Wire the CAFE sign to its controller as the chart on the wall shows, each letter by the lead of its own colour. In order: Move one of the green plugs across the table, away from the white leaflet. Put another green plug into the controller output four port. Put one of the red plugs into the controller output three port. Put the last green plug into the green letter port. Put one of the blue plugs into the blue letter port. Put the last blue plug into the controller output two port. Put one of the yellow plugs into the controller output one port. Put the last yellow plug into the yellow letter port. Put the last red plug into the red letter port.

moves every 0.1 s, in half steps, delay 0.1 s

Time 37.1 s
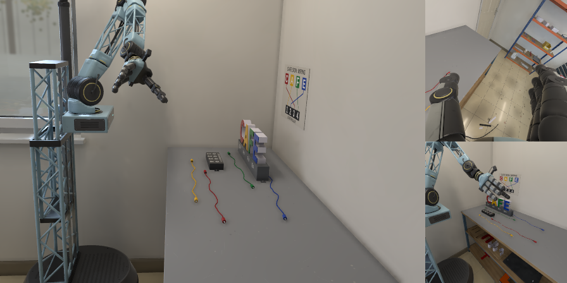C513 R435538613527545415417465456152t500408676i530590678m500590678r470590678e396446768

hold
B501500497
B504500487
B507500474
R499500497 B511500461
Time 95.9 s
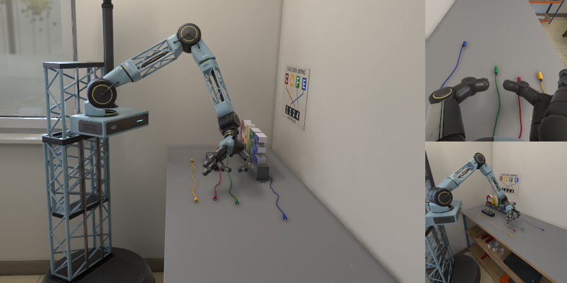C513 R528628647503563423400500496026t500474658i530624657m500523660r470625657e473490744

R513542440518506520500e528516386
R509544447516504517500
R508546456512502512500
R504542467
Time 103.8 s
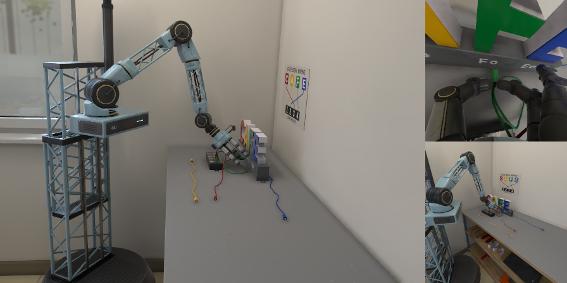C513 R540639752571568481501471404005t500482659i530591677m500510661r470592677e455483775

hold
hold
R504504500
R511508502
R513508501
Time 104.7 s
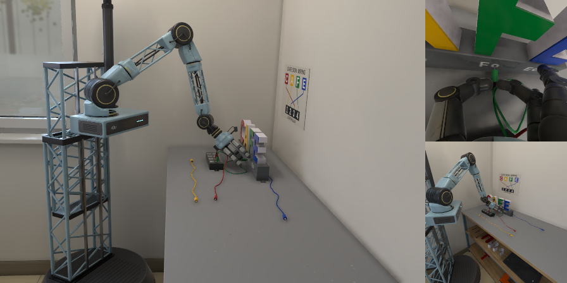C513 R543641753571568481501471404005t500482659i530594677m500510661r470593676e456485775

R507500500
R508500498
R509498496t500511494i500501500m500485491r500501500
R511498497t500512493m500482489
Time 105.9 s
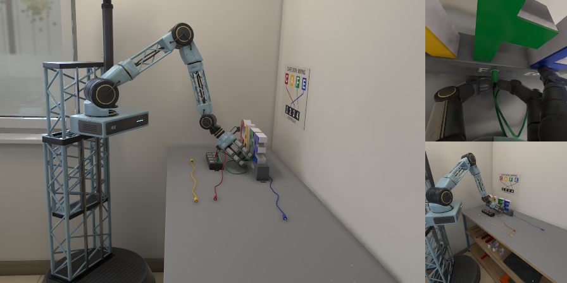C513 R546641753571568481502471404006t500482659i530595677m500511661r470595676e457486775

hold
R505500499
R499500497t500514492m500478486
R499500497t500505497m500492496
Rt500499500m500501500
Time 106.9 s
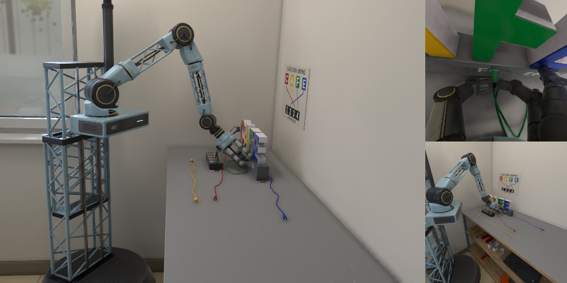C513 R546641752571567481501471404008t500480659i530595677m500512661r470595676e457485775

Rt500492499i500517491m500510499r500517491
Rt500495499i500517490r500520488
Rt500499499i500514490r500516489
Rt500501500i500510492r500513490
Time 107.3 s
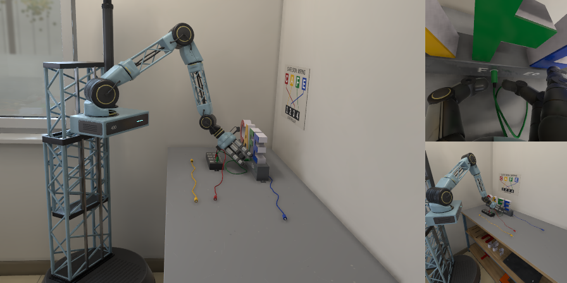C513 R546641752571567481501471404025t500473658i530613667m500522660r470614665e457485775

Rt500502500i500511491r500509493
Ri500508493r500506495
hold
Ri500503498
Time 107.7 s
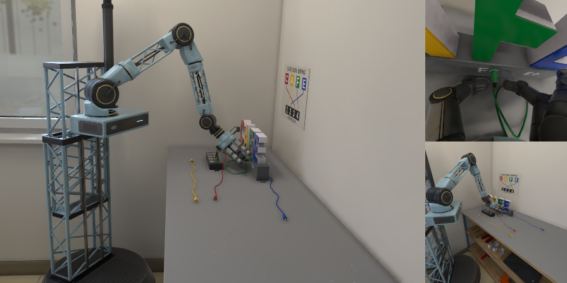C513 R546641752571567481501471404024t500475658i530623658m500523660r470624658e457485775

Rr500501499
R498498499t500499500
R490488496m500501500e489490507
R483474494e480478502
R478462479
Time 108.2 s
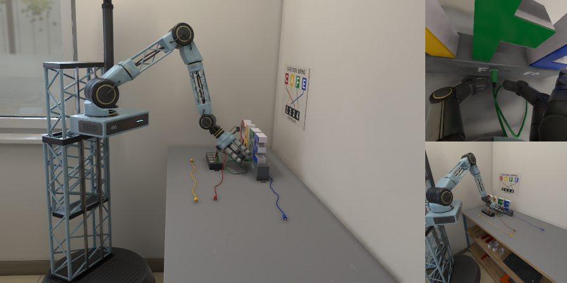C513 R545639752571568481501471404025t500475658i530625657m500523660r470624657e455483775

R478454459
R481454435
R488454420
R493458407
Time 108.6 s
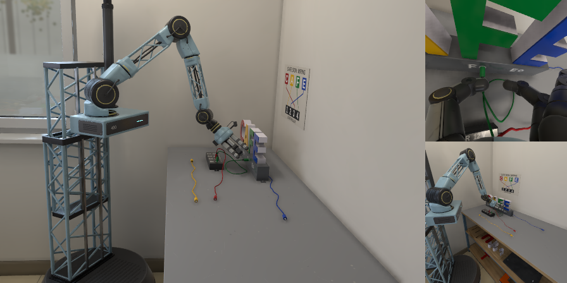C513 R541631744571567481501471404026t500474658i530625657m500523660r470624657e453476769

R499464401501500498500
R504472397499502497500e510476426
R509476398500504496500e512486435
R511480401500508488500
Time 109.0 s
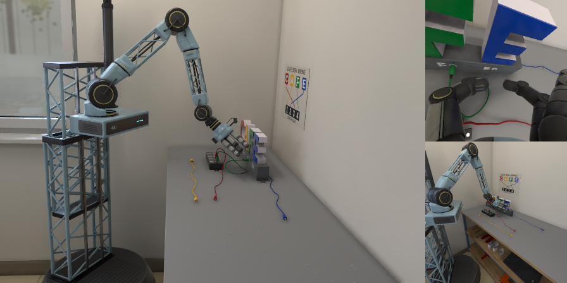C513 R541623722572566480500471404026t500474658i530625657m500524661r470624657e454468749

R511484401503512480500
R512488404502516473500
R515490406502520471500
R516494412502524471500e541542483
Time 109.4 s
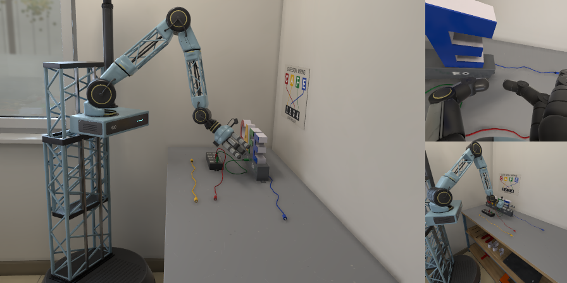C513 R543620702579556474487473405026t500474658i530625657m500524661r470624657e460472739

R517496414502526471500e542546488
R516498416501526472500e541550490
R518500417502528473500
R519502418503530476500
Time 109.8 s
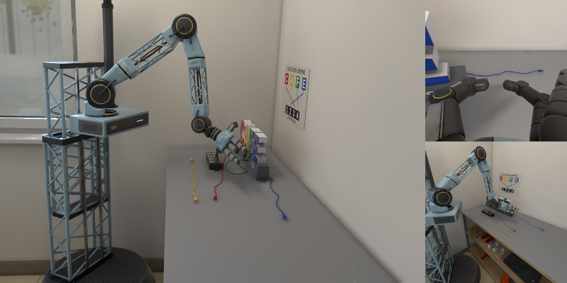C513 R547619683582541460466479408026t500474658i530625657m500524661r470624657e468481736

R519502418502532478500
R519504418503534480500
R521504419503536483500e527540493
R523506420506536487500e523536493
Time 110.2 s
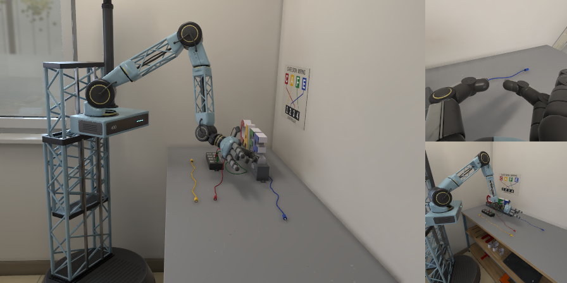C513 R551619666576530443443489419026t500474658i530625657m500524661r470624657e474489732

R525508421506536490500
R525510421507536493500
R525512421507538497500
R527512425507538500500
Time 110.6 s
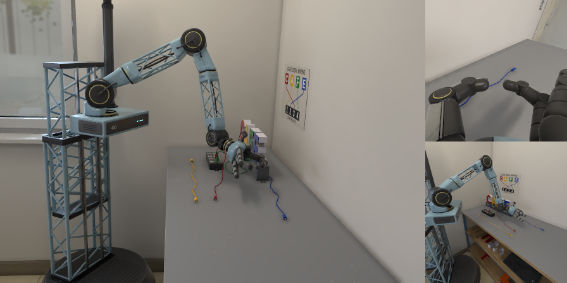C513 R555621649562528426424497435026t500474658i530625657m500524660r470624657e479495729

R528514428511536502500
R527516430514536504500
R527516430516534505500
R527516432516534508500
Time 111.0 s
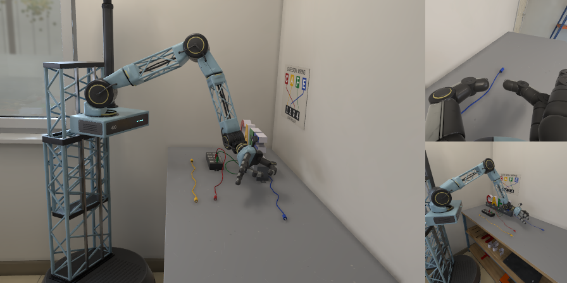C513 R560624633540535415410500457026t500474658i530625657m500524660r470624657e482501722

R528518435520532510500
R527520437522528511500
R527520437523526512500
R525522440525526513500
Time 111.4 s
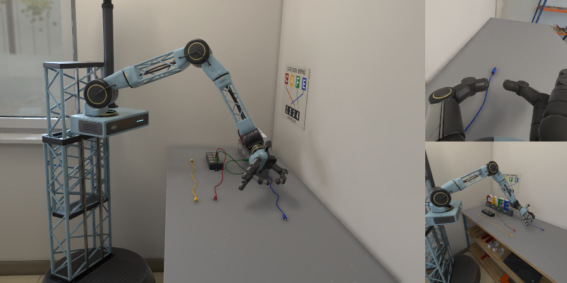C513 R565628620518548414403498478026t500474658i530625657m500524660r470624657e484508706

R525524443528524512500
R524526445528520512500
R523526446526516511500
R521530454523512509500
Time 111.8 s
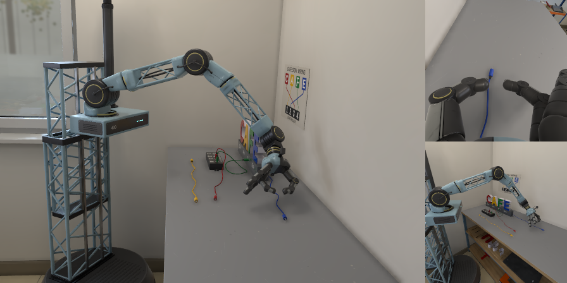C513 R570633610501562422401492492026t500474658i530625657m500524661r470624657e484516691

R518530462517508506500
R513530471510504504500
R508528479
R502518489500498500500
